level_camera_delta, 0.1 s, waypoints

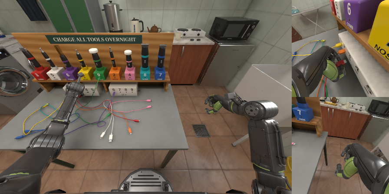R 338 442 345, -42 89 17, 28 -5 96, 17, tips 17 25 107, 17 69 107, 6 44 74, -10 40 66, -21 39 60. L -493 522 511, -2 91 42, 100 3 -2, 6, tips 20 -32 107, 18 -60 109, 6 -46 62, -10 -44 55, -22 -42 50. Base. Head 0 46. Camera 555, 0 72 69, 100 0 0

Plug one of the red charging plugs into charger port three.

R500500500500500500501t500500500i500500500m500500499r500500500l500500499 L499500505500500500494t500489494i502513493m500500501r500500501l500500499 B500500499 E499500
